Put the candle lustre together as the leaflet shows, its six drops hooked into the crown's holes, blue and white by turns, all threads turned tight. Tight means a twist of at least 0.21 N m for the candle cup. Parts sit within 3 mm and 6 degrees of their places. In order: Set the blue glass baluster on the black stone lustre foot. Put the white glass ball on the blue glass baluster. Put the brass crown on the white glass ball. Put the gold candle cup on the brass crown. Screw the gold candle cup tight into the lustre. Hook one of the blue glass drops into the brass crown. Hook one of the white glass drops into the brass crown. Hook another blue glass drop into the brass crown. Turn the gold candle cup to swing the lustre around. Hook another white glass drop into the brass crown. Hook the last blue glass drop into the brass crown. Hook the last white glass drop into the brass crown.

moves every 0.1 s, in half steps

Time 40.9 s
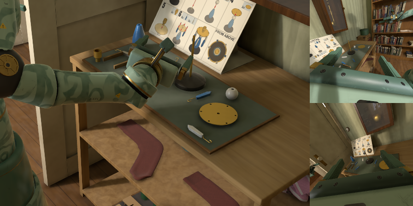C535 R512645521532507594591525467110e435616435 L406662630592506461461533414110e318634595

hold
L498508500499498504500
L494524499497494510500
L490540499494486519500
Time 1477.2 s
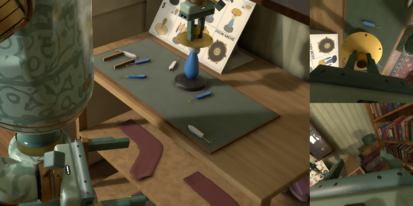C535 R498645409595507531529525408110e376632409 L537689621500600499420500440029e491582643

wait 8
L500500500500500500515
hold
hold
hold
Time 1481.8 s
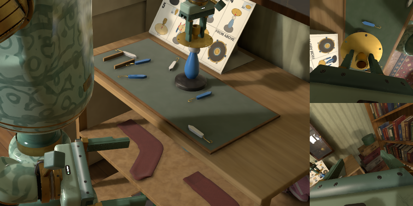C535 R498645409595507531529525408110e376632409 L537689621500600499420500440044e491582642

L500500500500500500460
L500500500500500500460
L500500500500500500471
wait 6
L500500500500500500515
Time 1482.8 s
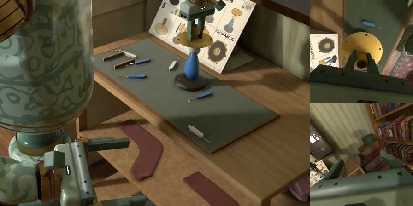C535 R498645409595507531529525408110e376632409 L537689621500600499420500440029e491582642

hold
hold
hold
L498500500500500500460
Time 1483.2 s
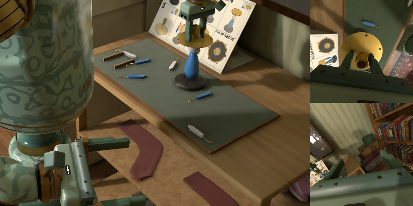C535 R498645409595507531529525408110e376632409 L537689621500600499420500440044e491582642

L498500500500500500460
L500500500500500500471
hold
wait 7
L500500500498500500515
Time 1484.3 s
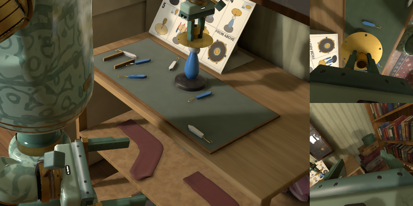C535 R498645409595507531529525408110e376632409 L537689621500600499420500440029e491582642

hold
hold
hold
L498500502500500500460
L498500502500500500460
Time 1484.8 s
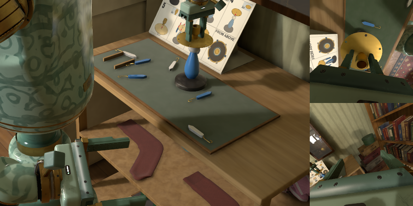C535 R498645409595507531529525408110e376632409 L537689621500600499420499440036e491582643

L500500500500500500464
L500500500
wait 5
L500502500
hold
hold
